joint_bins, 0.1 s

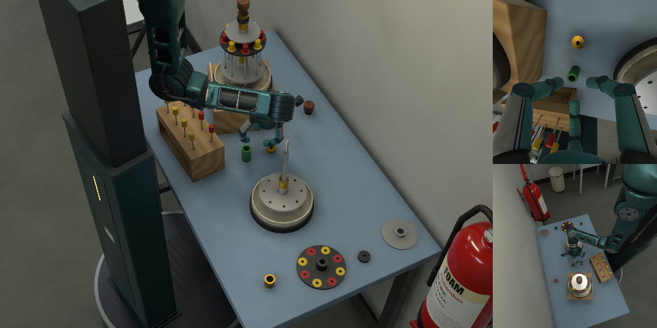R joints 51 -8 99 45 -108 91, 258 -87 112, -10 23 -97, -64 -76 -11, 43, tips 0 -30 153, 26 15 152, -26 15 153. Torso joints 818. Base. Camera -500 -1004 1503, 38 49 -79, 79 -61 1

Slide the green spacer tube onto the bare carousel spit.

127 125 126 127 130 122 74 128 128 128 128 128 128 128 128 128 128 128 128 128
